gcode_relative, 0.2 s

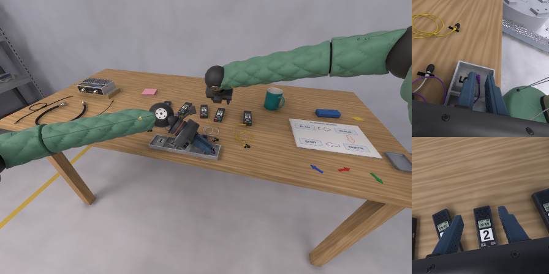R 911 -5 78, 63 -12 -77, -18 -98 0, 57. L 626 36 30, -15 -81 -56, -99 15 4, 16. Camera 149 9 478, 77 6 -64, 8 -100 0

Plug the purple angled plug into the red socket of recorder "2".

T1 G91 G1 X0.0 Y-0.1 Z0.0
T2 G91 G1 X2.6 Y12.4 Z12.1
